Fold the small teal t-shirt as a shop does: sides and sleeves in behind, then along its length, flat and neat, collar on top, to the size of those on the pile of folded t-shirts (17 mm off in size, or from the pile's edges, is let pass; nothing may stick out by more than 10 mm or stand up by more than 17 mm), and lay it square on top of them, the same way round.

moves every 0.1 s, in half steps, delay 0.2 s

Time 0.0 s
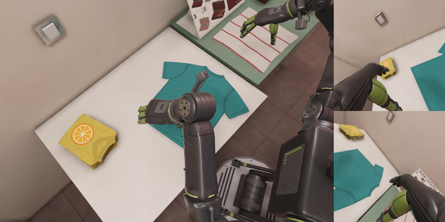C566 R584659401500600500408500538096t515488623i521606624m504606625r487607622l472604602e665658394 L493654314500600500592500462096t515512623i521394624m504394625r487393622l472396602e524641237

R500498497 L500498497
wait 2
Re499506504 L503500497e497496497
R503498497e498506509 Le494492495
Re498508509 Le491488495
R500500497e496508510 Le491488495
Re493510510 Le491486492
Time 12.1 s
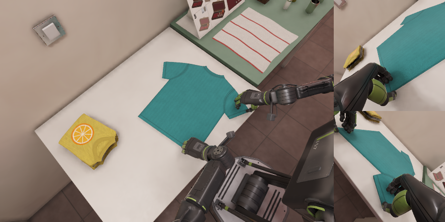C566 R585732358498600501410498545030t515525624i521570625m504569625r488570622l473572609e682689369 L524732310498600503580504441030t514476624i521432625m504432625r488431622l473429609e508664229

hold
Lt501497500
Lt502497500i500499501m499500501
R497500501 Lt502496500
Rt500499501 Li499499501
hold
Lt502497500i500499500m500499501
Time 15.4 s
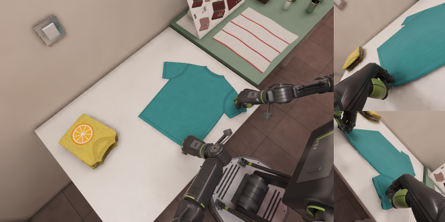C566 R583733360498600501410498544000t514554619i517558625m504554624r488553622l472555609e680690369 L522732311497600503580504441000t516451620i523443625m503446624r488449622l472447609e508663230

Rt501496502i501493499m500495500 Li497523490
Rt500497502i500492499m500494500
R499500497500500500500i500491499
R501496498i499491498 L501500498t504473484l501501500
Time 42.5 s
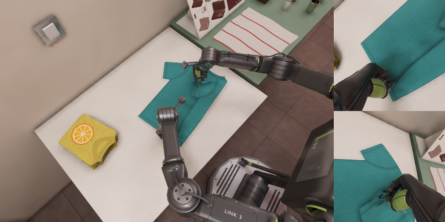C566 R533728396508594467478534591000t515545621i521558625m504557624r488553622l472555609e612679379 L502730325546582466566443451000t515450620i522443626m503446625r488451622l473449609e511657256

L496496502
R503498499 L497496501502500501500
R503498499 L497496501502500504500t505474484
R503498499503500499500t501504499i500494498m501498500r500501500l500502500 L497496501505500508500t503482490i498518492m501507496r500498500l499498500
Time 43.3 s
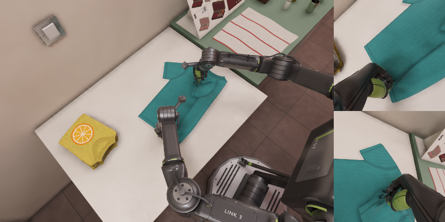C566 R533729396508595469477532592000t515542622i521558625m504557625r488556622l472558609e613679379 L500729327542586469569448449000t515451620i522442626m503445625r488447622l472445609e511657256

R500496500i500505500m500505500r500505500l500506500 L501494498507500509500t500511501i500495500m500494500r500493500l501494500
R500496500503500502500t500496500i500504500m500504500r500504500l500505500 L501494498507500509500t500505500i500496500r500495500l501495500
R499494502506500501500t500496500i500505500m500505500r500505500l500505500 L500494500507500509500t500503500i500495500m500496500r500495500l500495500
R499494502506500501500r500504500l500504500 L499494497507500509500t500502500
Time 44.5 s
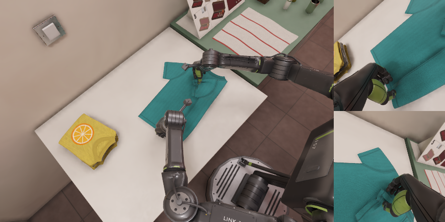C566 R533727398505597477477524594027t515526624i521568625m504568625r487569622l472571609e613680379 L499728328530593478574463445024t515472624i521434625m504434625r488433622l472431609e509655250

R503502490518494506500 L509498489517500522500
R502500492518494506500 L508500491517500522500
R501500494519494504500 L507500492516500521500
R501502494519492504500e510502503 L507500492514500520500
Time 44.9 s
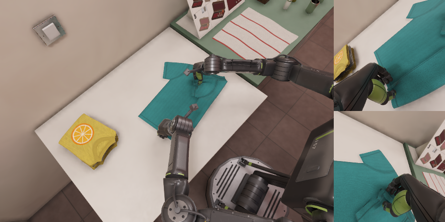C566 R533728397502599489472511595027t515526624i521568625m504568625r487569622l472571609e617682379 L500728326515598488579481442024t515472624i521434625m504434625r488433622l472431609e507655243

R501500494519492507500 L506500494516500521500
R503500495519494507500 L508500495516500521500
R503500495518494506500 L506500494516500521500
R502500497516494505500 L505500496515500518500
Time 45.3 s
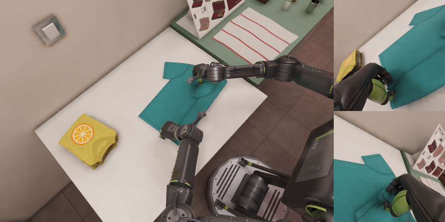C566 R533729396498600503467496594027t515526624i521568625m504568625r487569622l472571609e619683380 L501728326500600500580500440024t515472624i521434625m504434625r488433622l472431609e507658238

R501500498511496504500 L504500498511500513500
R500500500508498502500 L500500500507500509500
R500500504 L496500502
R497500510 L492498505
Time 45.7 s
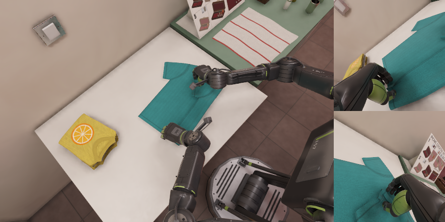C566 R532729396495599512464487592027t515526624i521568625m504568625r487569622l472571609e621684380 L501729326489599508580513441024t515472624i521434625m504434625r488433622l472431609e508660236

R494498515 L490498508
R493498517 L489498510
R493496517 L487498511
R492498518 L486498512
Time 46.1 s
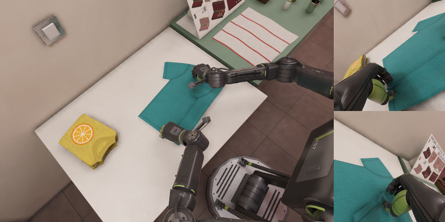C566 R531730400495599513464486592027t515526624i521568625m504568625r487569622l472571609e620684380 L498729328489599508580514441024t515472624i521434625m504434625r488433622l472431609e508661237

R491498520 L486498512
R492498518 L486498512
R492498518 L487498511
R493496517 L486498508
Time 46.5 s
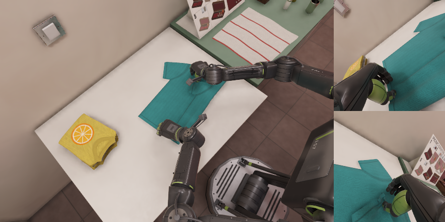C566 R529730403496599513464487592028t515525624i521568625m504568625r488569622l472571609e619683380 L495729330489599508579514441024t515472624i521434625m504434625r488433622l472431609e508661239

R492494514499496502500 L488496509
R491492511497494501500 L489492510499500497500
R493486512498492499500 L490486508
R491478511498492499500 L490480506498500499500
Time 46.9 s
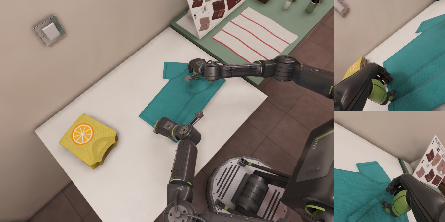C566 R527729407495599512462487592028t515525624i521568625m504568625r488569622l472571609e617682380 L492729333489599508579513441024t515472624i521434625m504434625r488433622l472431609e508660241

R494472510497492498500 L490476506498500499500
R492470509497492498500 L489472507498498496500
R492466509498492499500e493476512 L489468507498498496500
R493466508497492501500 L491468507
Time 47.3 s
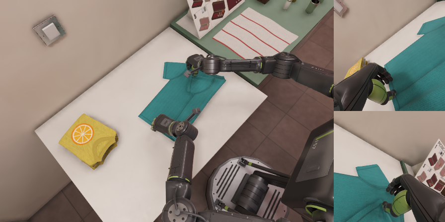C566 R525724410496599509456490589028t515525624i521568625m504568625r487569622l472571609e616678381 L489724335492599506580511441024t515472624i521434625m504434625r488433622l472431609e507657243

R498478503 L496480502498500499500
R499492497498498499500
hold
hold
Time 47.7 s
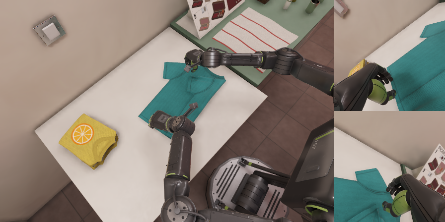C566 R524720411496600508453491588028t515525624i521568625m504568625r488569622l472571609e616675383 L488720336493600505580509441024t515472624i521434625m504434625r488433622l472431609e507654244

R517500482498494499500 L515500495499500497500
R536502463496488495500 L528504491497500494500
R546504453492482493500 L539504488493500491500
R549504448491480492500 L542506488492500490500
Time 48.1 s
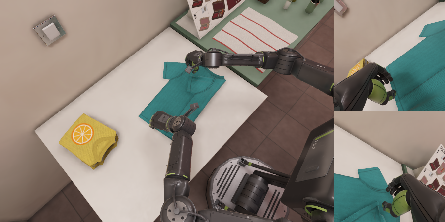C566 R527721407498600506448494585028t515525624i521568625m504568625r487569622l472571609e619676384 L491721335495600504581506441024t515472624i521434625m504434625r488433622l472431609e507654244

R551508444489478491500 L544508489492502490500
R551508444487476490500 L545510487491500488500
R547508448488474488500 L540508487491500488500
R541510454487472487500e531490511 L534508490489500487500
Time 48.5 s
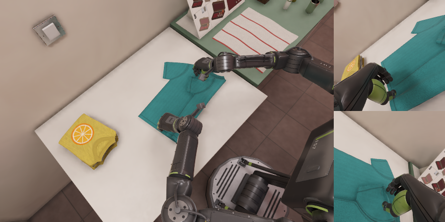C566 R538722396503600498435504576028t515525624i521568625m504568625r488569622l472571609e630678387 L501723332503600498581496441024t515472624i521434625m504434625r488433622l472431609e507654245

R531510467485472489500 L523510493489500487500
R518510481489476491500 L515510495491500488500
R510512487494486494500 L508510498
R507510492 L504508498499500497500
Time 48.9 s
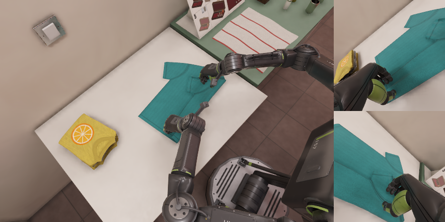C566 R545725388512599491422516560028t515525624i521568625m504568625r488569622l472571609e635676389 L506725331513599490580484442024t515472624i521434625m504434625r488433622l472431609e508655247

R505510496498500499500 L502506497
R502508497 L502506497
R502508497 L502506497
R502508497 L500506496
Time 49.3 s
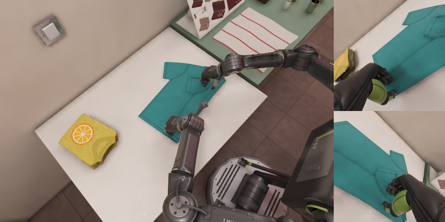C566 R546728387514598489421518559028t515525624i521568625m504568625r488569622l472571609e636677388 L507727331514598490579483442024t515472624i521434625m504434625r488433622l472431609e508656247

R501506498 L499504497
R501504498 L501502498
R504502498 L504500498
R506498494 L506500494
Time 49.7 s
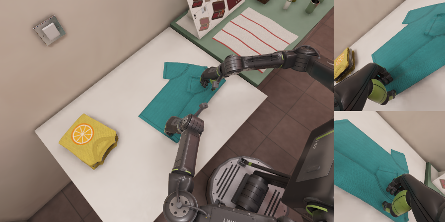C566 R546730387514598489421518559028t515525624i521568625m504568625r488569622l472571609e636677388 L507729330514598490579483442024t515472624i521434625m504434625r488433622l472431609e508656247

R507496492 L507498492
R507498492 L507498492
R509498493 L507498492
R510498492 L510498492
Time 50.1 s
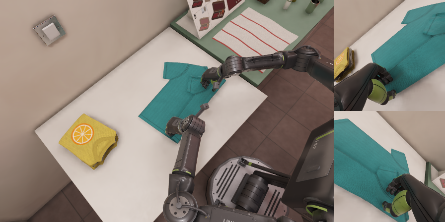C566 R547730386514598489421518559028t515525624i521568625m504568625r488569622l472571609e637678388 L508729330514599490579483442024t515472624i521434625m504434625r488433622l472431609e508657247

R510496492 L510498492
R510496492 L510498492
R509498493 L510498492
R509498493 L509498493
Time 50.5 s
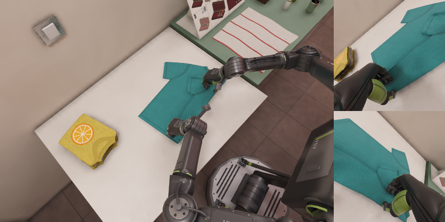C566 R549730385514598489421518559028t515525624i521568625m504568625r488569622l472571609e639678388 L510729328514599490579483442024t515472624i521434625m504434625r488433622l472431609e508657246

R506498494 L506498494
R504498493 L506498494
R503498495
hold
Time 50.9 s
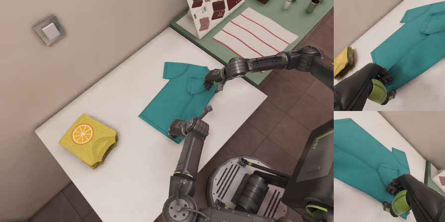C566 R551730384514598489421518559028t515525624i521568625m504568625r488569622l472571609e640678388 L511729327514599490579483442024t515472624i521434625m504433625r488433622l472431609e508657245

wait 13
R501498498
R501500498
R501502498
hold
hold
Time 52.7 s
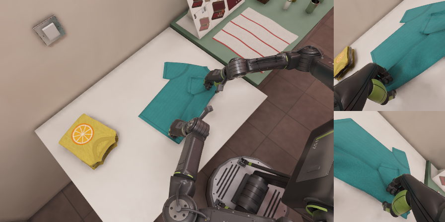C566 R551730384514598489421518559028t515525624i521568625m504568625r488569622l472571609e640678388 L512729327514599490579483442024t515472624i521434625m504433625r488433622l472431609e508657245

R502498497
R503498495
R506498494 L502498497
R508496495
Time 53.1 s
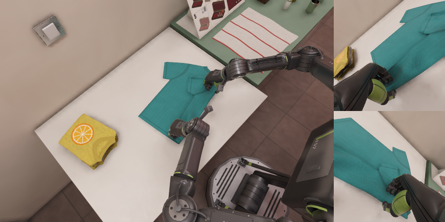C566 R551731384514598489421518559028t515525624i521568625m504568625r488569622l472571609e640678388 L512729327514598490579483442024t515472624i521434625m504433625r488433622l472431609e508657245

R508496495 L503498495
R509498493 L505498496
R510498492 L505498496
R511498490 L506498494
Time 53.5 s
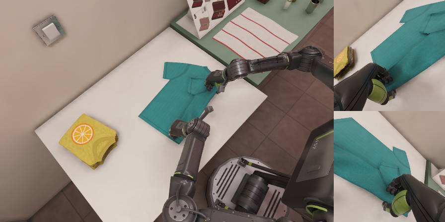C566 R552730383514598489421518559028t515525624i521568625m504568625r488569622l472571609e641678388 L512729327514599490579483442024t515472624i521434625m504433625r488433622l472431609e508657245

R511498490 L504498493
R511498490 L506498494
R512498491 L506498494
R509498493
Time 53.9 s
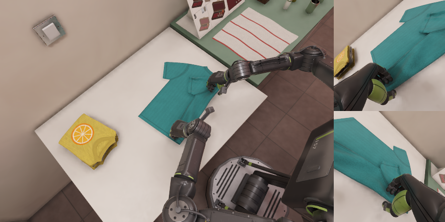C566 R555730381514598489421518559028t515525624i521568625m504568625r488569622l472571609e644678388 L513729326514599490579483442024t515472624i521434625m504433625r488433622l472431609e508657244

hold
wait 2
L503498499
R502494497 L503496499
R502490497 L501492498
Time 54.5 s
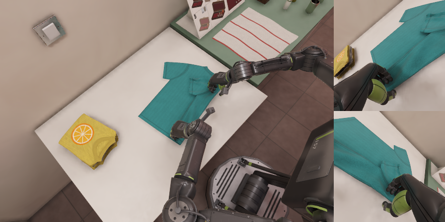C566 R556731380514598489421518559028t515525624i521568625m504568625r488569622l472571609e644678388 L513729326514598490579483442024t515472624i521434625m504433625r488433622l472431609e508657244

R501486498 L499484497
R500482500 L499480497
R501480498 L501480498
R501478498 L501480498
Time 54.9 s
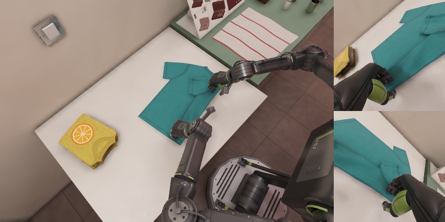C566 R556728380514598489421518559028t515525624i521568625m504568625r488569622l472571609e644677389 L513727326514599490579483442024t515472624i521434625m504433625r488433622l472431609e507656244

R501480498 L501482498
R501484498502506501500 L501484498502500501500
R498486499503514502500t500499500i500501500m500501500r500501500l500501500 L499488497t500501500i500499500m500499500r500499500l500499500
R494486503503522502500 L496490500502500504500
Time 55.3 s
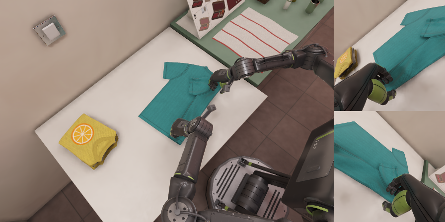C566 R556724381513599489422517560028t515525624i521568625m504568625r488569622l472571609e644676389 L514723326514599490579483442024t515472624i521434625m504433625r488433622l472431609e507654243

R487488511506530501500r500501500 L490492501504500505500t500502500i500498500m500498500r500498500l500498500
R481488517508532502500t500499500m500501500 L486492504504500505500
R473490522507534504500t500499500i500501500m500501500r500501500l500501500e461502496 L480492507503500506500t500502500i500498500m500498500r500498500l500498500
R467490529505534503500e453502493 L476492509503500506500
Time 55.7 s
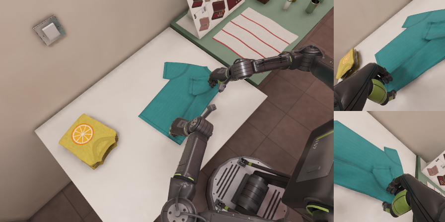C566 R553722382510599491434514573029t515525624i521569625m504569625r487570622l472572609e641677389 L512722326511599492580486441027t515474624i521433625m504432625r488432622l472430609e507653243

R461490535505532503500t500498500m500501500r500501500l500501500e447504487 L472494512504500505500t500502500i500498500l500498500
R456490539507532504500e444502485 L466494515504500505500m500499500r500499500
R451492543508532502500i500501500m500501500r500501500l500501500e437498484 L463494515504500505500t500502500m500499500r500498500l500498500
R449494544506532501500e434494482 L463494515504500505500i500499500m500499500
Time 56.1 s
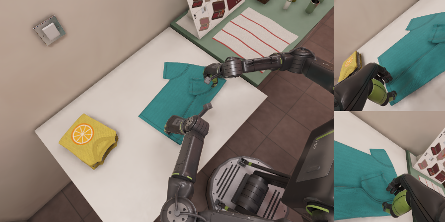C566 R545721390506600493454509588032t515523624i521570625m504570625r487571622l472573609e632678387 L506720329507600495580491441030t515475624i521430625m504431625r488430622l472428609e507653243

R448494546505530503500m500501500r500501500l500501500 L462494517506500506500t500502500i500499500m500499500
R448494546505526503500i500501500 L462494517504500505500m500499500l500499500
R448494546505526503500t500499500m500501500r500501500l500501500 L463496515502500504500i500499500m500499500r500499500
R451494543505524503500 L465496516504500505500m500499500
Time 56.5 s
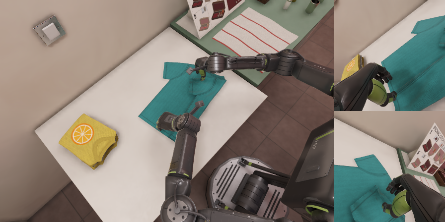C566 R532720402503600496478505597033t515523624i521571625m504571625r487572622l472574609e614676382 L496720334503600498581496441034t515478624i521429625m504429625r488428622l472427609e507653245

R455496541505520503500 L466498515504500505500t500501500i500499500m500499500l500499500
R458496536505518503500 L471498513502500504500
R468498527505514503500 L478498510
R485498514503508502500 L488496505
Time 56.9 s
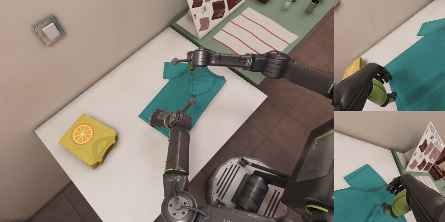C566 R521720411501600499494502600035t515522624i521572625m504572625r487573622l472574609e600671376 L488720337500600500581499441035t515478624i521428625m504428625r488427622l472426609e508653248

R498498503
hold
hold
hold
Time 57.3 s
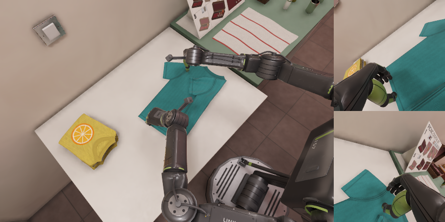C566 R519720413500600500498500600035t515522624i521572625m504572625r487573622l472574609e597669374 L486719338500600500581500441036t515478624i521428625m504428625r488427622l472425609e508653249

hold
B505500500
B515500500
B526500500
L496504502500500500500 B536500500
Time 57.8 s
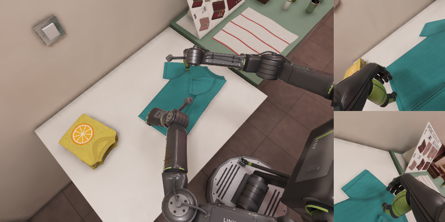C566 R519719413500600500498500600035t515522624i521572625m504572625r487573622l472574609e596670374 L486719338500600500581500441036t515478624i521428625m504428625r488427622l472425609e507653249

B541500501
B539500501
B532500500
L509490493 B522500500
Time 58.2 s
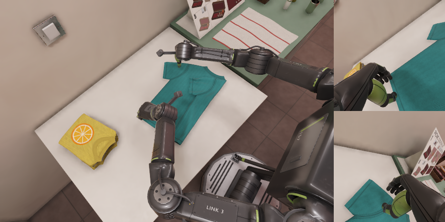C566 R506720422500600500497500600035t515522624i521572625m504572625r487573622l472574609e584669382 L474720347500600500581500441036t515479624i521428625m504428625r488427622l472425609e496653257

B510500500
hold
hold
hold
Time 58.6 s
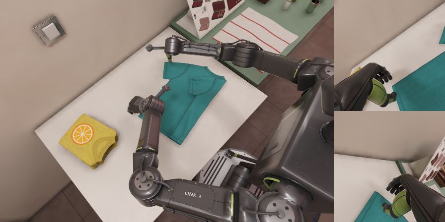C566 R497720428500600500497500600035t515522624i521572625m504572625r487573622l472574609e576670389 L465720353500600500581500441036t515479624i521428625m504428625r488427622l472425609e487652262

hold
hold
hold
hold
